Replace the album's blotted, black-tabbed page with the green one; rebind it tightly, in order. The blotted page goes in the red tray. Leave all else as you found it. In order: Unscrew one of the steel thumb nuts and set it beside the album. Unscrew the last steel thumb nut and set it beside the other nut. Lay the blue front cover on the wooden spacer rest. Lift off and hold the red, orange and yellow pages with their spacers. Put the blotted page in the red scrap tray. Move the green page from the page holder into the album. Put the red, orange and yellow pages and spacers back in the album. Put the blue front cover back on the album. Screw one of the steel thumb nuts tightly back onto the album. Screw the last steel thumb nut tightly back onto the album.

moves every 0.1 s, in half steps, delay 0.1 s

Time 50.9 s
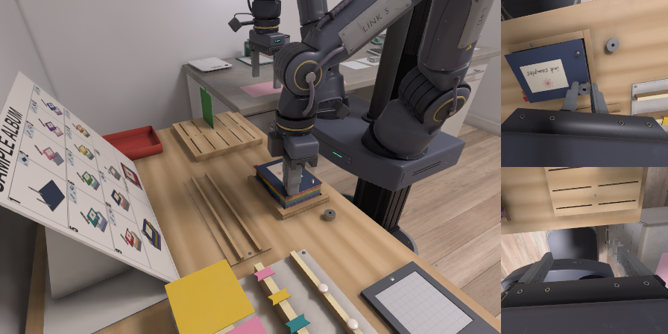C534 R508566455500600500453500589110e538479522 L516590363500600500532500405019e578485377

L502498502500388500500
L502498502500386500500
L502498502500390500500
L502498502500390500500
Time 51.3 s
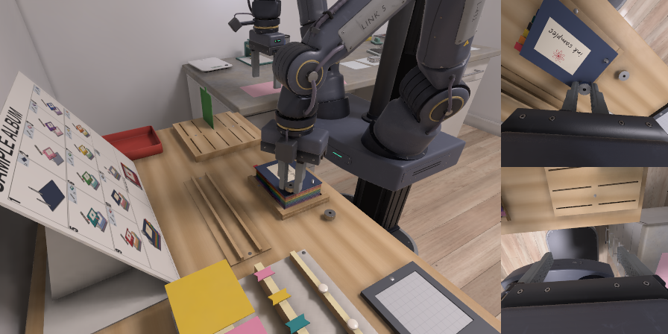C534 R508566455500600500453500589110e538479522 L516590363500600500592500461019e576484381

L502498502500390500500
L502498502500386500500
L502498502500388500500
L500498502500388500500
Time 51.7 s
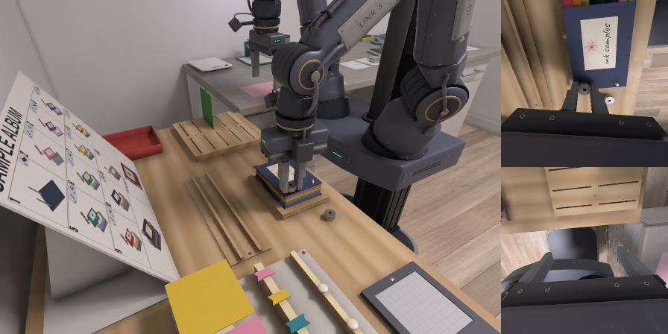C534 R508566455500600500453500589110e538479522 L516590363500600500591500541019e573483387

L500498502500388500500
L502498502500388500500
L502498502500388500500
L502498502500394500513
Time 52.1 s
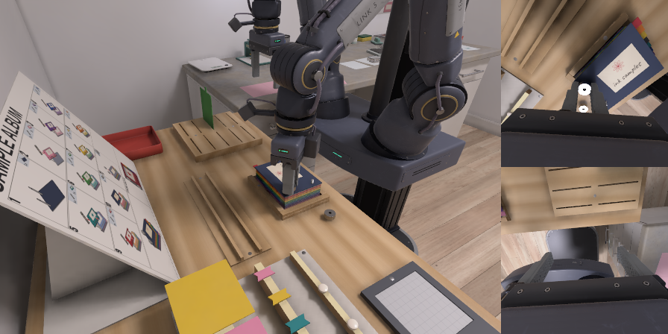C534 R508566455500600500453500589110e538479522 L516590363500600500530500595019e570483393

L502498502500436500500
L502498502500478500500
hold
hold
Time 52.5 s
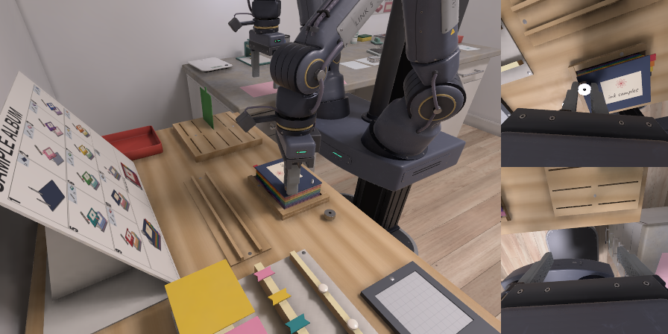C534 R508566455500600500453500589110e538479522 L516590363500600500490500600019e567483398

hold
hold
hold
hold
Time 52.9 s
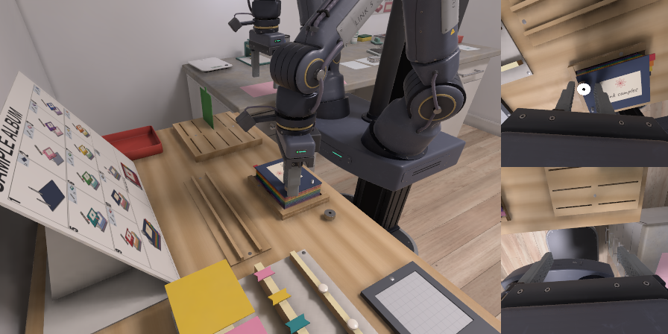C534 R508566455500600500454500589110e538479522 L516590363500600500491500600032e567483398

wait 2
L502500500500546500500
L502500500500592500500
L502498500500610500500
L500498500500610500500
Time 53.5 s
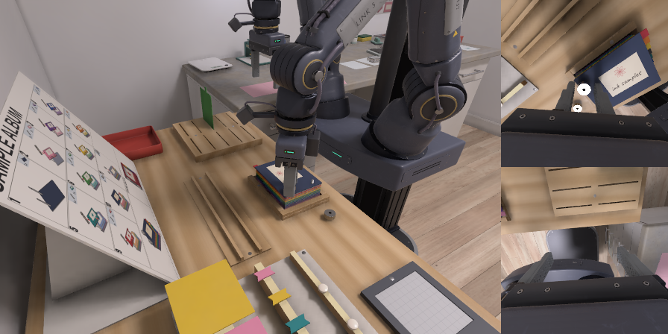C534 R508566455500600500453500589110e538479522 L516590363500600500534500594032e569483395

L500498500500612500500
L502498500500614500500
L502498502500614500500
L502498502502612500500
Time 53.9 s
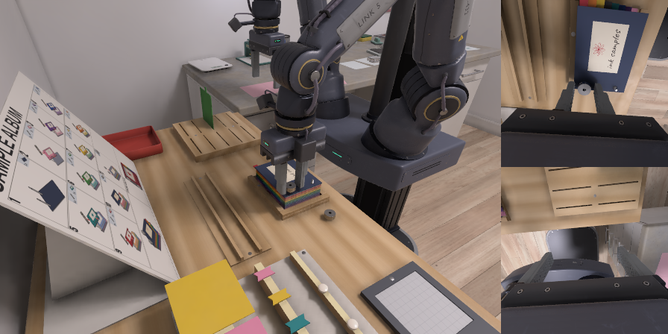C534 R508566455500600500453500589110e538479522 L516590363500600499593500538032e573483388

L502500500502612500500
L502500500500610500500
L502498502500610500500
L500498502500612500500
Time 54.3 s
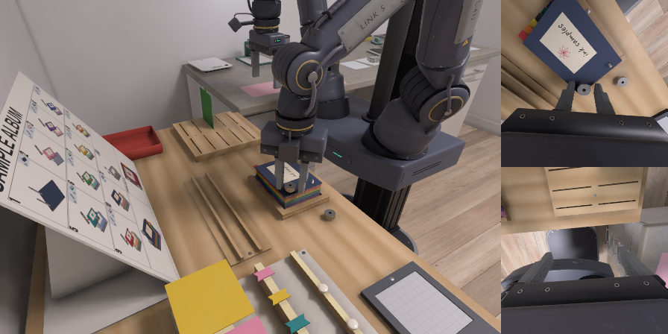C534 R508566455500600500453500589110e538479522 L516590363500600500590500457032e575484382

L500498500500612500500
L502498500500612500500
L502498500500614500500
L502500500500614500500
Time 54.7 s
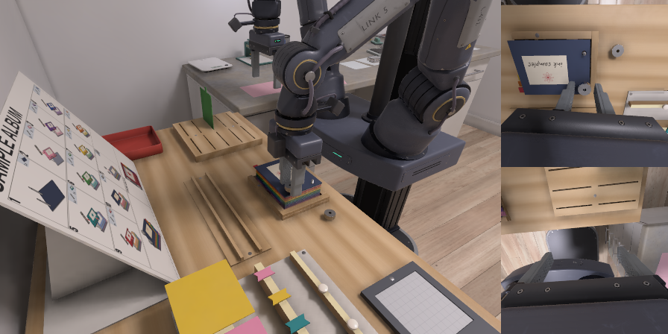C534 R508566455500600500453500589110e538479522 L516590363500600500528500404032e578485377

L502500502500612500500
L502498502500612500500
L500498500500612500500
L500498500500612500500
